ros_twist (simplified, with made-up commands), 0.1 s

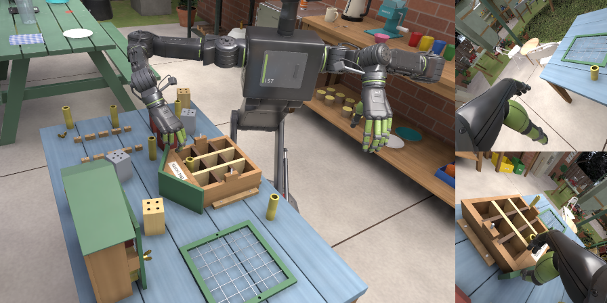R 386 -389 122, 0 0 -100, 65 76 0, 43, tips 15 17 125, 23 75 125, 6 75 125, -10 40 66, -21 39 60. L 501 161 267, 0 0 -100, -100 0 0, 96, tips 15 12 123, 21 -106 124, 4 -106 125, -13 -107 122, -28 -104 102. Base. Camera 1280 -285 771, -80 7 -60, 3 100 8

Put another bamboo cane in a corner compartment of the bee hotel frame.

right_twist: {linear: {x: -0.082, y: -0.111, z: 0.002}, angular: {x: -0.04, y: -0.05, z: -1.26}}
right_gripper: {position: 0.043}
right_thumb: {thumb_x: 0.000, thumb_y: 0.000, thumb_z: 0.000}
right_index: {index_x: 0.000, index_y: 0.000, index_z: 0.000}
right_middle: {middle_x: 0.000, middle_y: 0.000, middle_z: 0.000}
right_ring: {ring_x: 0.000, ring_y: 0.000, ring_z: 0.000}
right_little: {little_x: 0.000, little_y: 0.000, little_z: 0.000}
left_twist: {linear: {x: 0.000, y: 0.000, z: 0.000}, angular: {x: 0.00, y: 0.00, z: 0.00}}
left_gripper: {position: 0.096}
left_thumb: {thumb_x: 0.000, thumb_y: 0.000, thumb_z: 0.000}
left_index: {index_x: 0.000, index_y: 0.000, index_z: 0.000}
left_middle: {middle_x: 0.000, middle_y: 0.000, middle_z: 0.000}
left_ring: {ring_x: 0.000, ring_y: 0.000, ring_z: 0.000}
left_little: {little_x: 0.000, little_y: 0.000, little_z: 0.000}
cmd_vel: {linear: {x: 0.000, y: 0.000}, angular: {z: 0.00}}
